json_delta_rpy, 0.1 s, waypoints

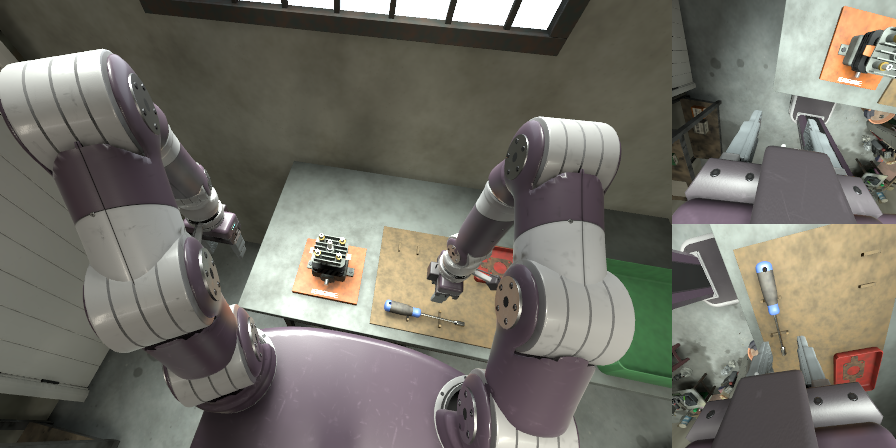R 351 -175 968, 1 -1 -100, 100 -2 1, 36. L 299 333 1085, 0 0 -100, 1 -100 0, 60. Base. Camera 11 15 1718, 54 11 -84, 21 -98 0

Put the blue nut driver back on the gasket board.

{"right": {"position": {"x": 8.3, "y": 5.6, "z": 15.4}, "rotation": {"roll": 0.0, "pitch": 0.5, "yaw": 0.0}}, "left": {"position": {"x": -0.1, "y": -0.2, "z": 0.4}, "rotation": {"roll": -0.1, "pitch": -0.2, "yaw": -0.4}}, "base": {"forward": 0.4, "left": -0.4, "turn_left": 0.0}}
